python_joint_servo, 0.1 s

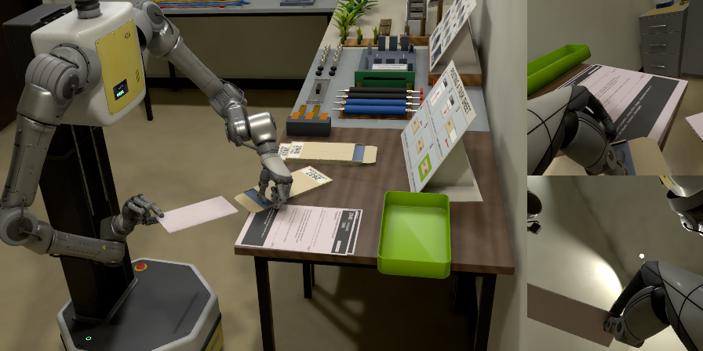R joints -18 30 -58 88 -128 -103 126, 275 -207 46, 93 -36 2, -1 3 100, 0, tips 17 41 133, 18 54 135, 7 49 68, -11 47 60. L joints 29 24 -54 108 30 -61 43, 538 -45 10, -18 -29 -94, -85 53 0, 13, tips 16 -30 122, 18 -72 124, 7 -47 80, -11 -44 71. Torso joints 711. Base. Camera 1047 -1528 1000, -29 82 -49, 95 29 -7
right.servo_j([-0.319, 0.523, -1.004, 1.531, -2.228, -1.802, 2.191])
right.gripper.move(0.000)
right.move_thumb(0.017, 0.041, 0.133)
right.move_index(0.018, 0.054, 0.135)
right.move_middle(0.007, 0.049, 0.068)
right.move_ring(-0.011, 0.047, 0.060)
left.servo_j([0.510, 0.416, -0.945, 1.878, 0.527, -1.061, 0.749])
left.gripper.move(0.013)
left.move_thumb(0.016, -0.030, 0.122)
left.move_index(0.018, -0.072, 0.124)
left.move_middle(0.007, -0.047, 0.080)
left.move_ring(-0.011, -0.044, 0.071)
torso.move(0.711)
base.move(0.000, 0.000, 0.000)

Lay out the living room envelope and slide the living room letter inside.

right.servo_j([-0.317, 0.520, -1.004, 1.530, -2.229, -1.800, 2.189])
right.move_thumb(0.013, 0.072, 0.118)
right.move_index(0.025, 0.023, 0.116)
right.move_middle(0.007, 0.048, 0.068)
right.move_ring(-0.011, 0.046, 0.061)
left.servo_j([0.511, 0.417, -0.944, 1.881, 0.528, -1.064, 0.751])
left.move_thumb(0.017, -0.030, 0.122)
left.move_middle(0.007, -0.047, 0.081)
left.move_ring(-0.011, -0.044, 0.070)
